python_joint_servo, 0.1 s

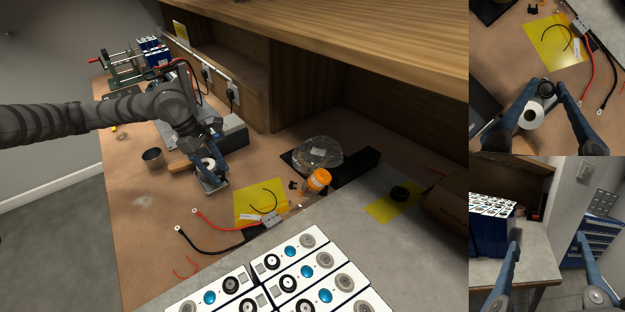R joints -44 19 66 122 -87 48 -89, 306 -609 1008, 99 -5 -14, 1 -92 39, 124. L joints 24 58 -28 113 -143 96 -35, 506 320 858, 28 -24 -93, -66 -75 0, 39. Camera 471 -176 1359, 14 73 -67, 95 -30 -13
right.servo_j([-0.773, 0.326, 1.152, 2.125, -1.523, 0.846, -1.551])
right.gripper.move(0.124)
left.servo_j([0.424, 1.011, -0.481, 1.972, -2.499, 1.668, -0.617])
left.gripper.move(0.039)

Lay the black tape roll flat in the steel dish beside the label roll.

right.servo_j([-0.772, 0.326, 1.152, 2.124, -1.522, 0.847, -1.552])
left.servo_j([0.411, 1.009, -0.478, 1.968, -2.503, 1.652, -0.615])
left.gripper.move(0.028)
